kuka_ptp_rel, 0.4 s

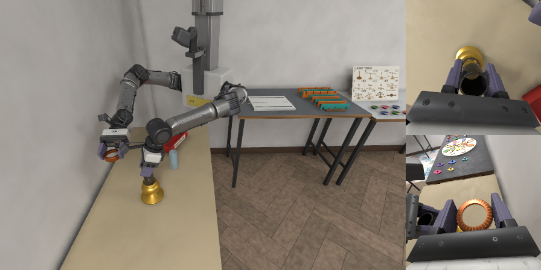R joints 114 0 -139 56 8 -4 -47, 799 42 221, 81 52 -29, 54 -84 -1, 59. L joints 108 17 -117 50 -57 62 -16, 747 148 154, 30 -27 -91, -66 -75 0, 38. Torso joints 187. Camera 1109 610 679, -72 -41 -56, -50 87 0

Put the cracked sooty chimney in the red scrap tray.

R: PTP_REL {A1 0.08, A2 0.02, A3 -0.03, A4 0.12, A5 0.03, A6 -0.04, A7 0.03}
R: GRIP(45.8)
L: PTP_REL {A1 6.53, A2 0.95, A3 -0.07, A4 5.76, A5 0.30, A6 2.61, A7 6.12}
L: GRIP(32.3)
